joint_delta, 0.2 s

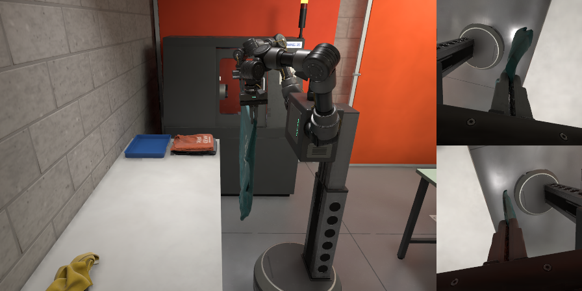R joints 165 28 -136 109 -79 62 57, 386 -297 557, -8 -1 -100, -100 0 8, 2. L joints 164 29 -135 109 -81 61 56, 386 300 557, -8 0 -100, 100 0 -8, 4. Torso joints 802. Base. Camera 544 1467 934, -1 -92 -39, -100 0 1

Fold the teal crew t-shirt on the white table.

R500500500500499500500498 L500500500500499500499501 B500500500
